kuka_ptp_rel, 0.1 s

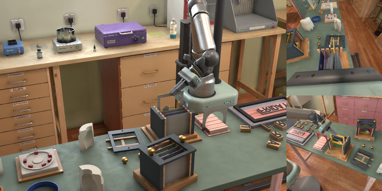R joints 72 13 50 114 -75 60 -71, 412 -368 213, 0 -80 -60, -100 0 0, 2. Torso joints 443. Base. Camera 1772 -1044 934, -84 33 -44, 37 93 -1

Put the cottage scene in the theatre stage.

PTP_REL {A1 0.13, A2 2.36, A3 0.58, A4 1.52, A5 -3.28, A6 0.66, A7 3.72}
GRIP(3.7)
SET_torso({t1 0.8})
